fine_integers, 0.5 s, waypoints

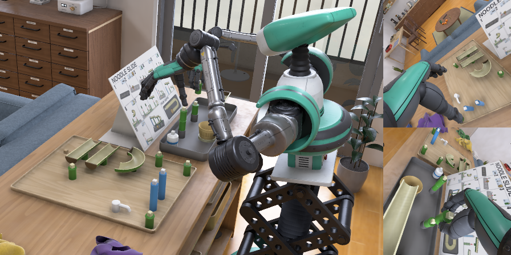R 465 -265 165, 1 0 -100, 27 96 0, 19, tips 15 27 124, 24 61 126, 6 60 125, -10 42 56, -22 42 51. L 397 289 356, 0 0 -100, -100 0 0, 96, tips 15 12 123, 21 -106 124, 4 -106 125, -13 -107 122, -28 -104 102. Base. Camera -63 1532 975, 25 -84 -47, -94 -33 9
46509,-26503,16531,4263,31025,18,1925,1534,2666,12434,2367,6140,12556,567,6042,12542,-1004,4242,5597,-2189,4175,5073,39661,28852,35558,22206,-22195,-19,9600,1506,1203,12307,2108,-10567,12423,399,-10621,12530,-1252,-10690,12154,-2812,-10440,10220,0,0,0

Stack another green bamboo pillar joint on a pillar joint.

46635,-26709,15042,3884,31100,-23,443,1719,4480,11927,2207,5185,12257,601,5242,12234,-1057,4189,5660,-2116,4098,5132,39674,28908,35533,22204,-22194,-24,9600,1506,1203,12307,2108,-10567,12423,399,-10621,12530,-1252,-10690,12154,-2812,-10440,10220,-2,-7,0
